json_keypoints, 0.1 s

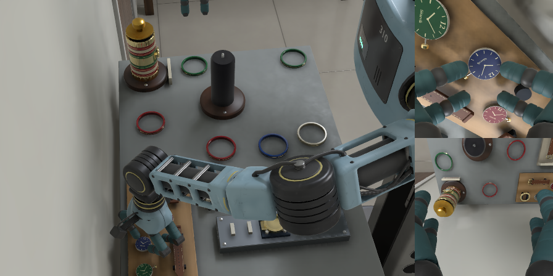R 451 -160 363, 0 0 -100, 0 100 0, 112, tips 19 -66 131, 19 66 131, -19 66 131, -19 -66 131. L 577 193 14, 7 6 -100, 66 -76 0, 28, tips 19 22 109, 19 -22 109, -19 -22 109, -19 22 109. Base. Camera 508 799 1057, -5 -64 -77, -99 10 -2
{"right": {"points": [451.2, -160.2, 483.4, 450.8, -225.9, 363.3, 451.0, -94.2, 363.4], "thumb": [18.6, -65.9, 131.1], "index": [18.6, 65.7, 131.2], "middle": [-18.6, 65.7, 131.2], "ring": [-18.6, -65.7, 131.2]}, "left": {"points": [568.7, 185.8, 133.8, 592.7, 174.8, 14.3, 561.3, 211.0, 14.2], "thumb": [18.6, 22.1, 109.1], "index": [18.6, -22.1, 109.2], "middle": [-18.6, -22.1, 109.2], "ring": [-18.6, 22.0, 108.9]}, "base": [0.0, 0.0, 0.000]}

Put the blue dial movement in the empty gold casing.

{"right": {"points": [451.0, -160.3, 483.4, 450.6, -226.0, 363.3, 450.8, -94.3, 363.5]}, "left": {"points": [568.7, 185.8, 133.9, 590.4, 177.6, 14.5, 563.8, 208.2, 14.4], "thumb": [18.6, 16.0, 109.1], "index": [18.6, -16.1, 109.2], "middle": [-18.6, -16.1, 109.2], "ring": [-18.6, 16.0, 108.9]}, "base": [0.0, -0.2, 0.000]}
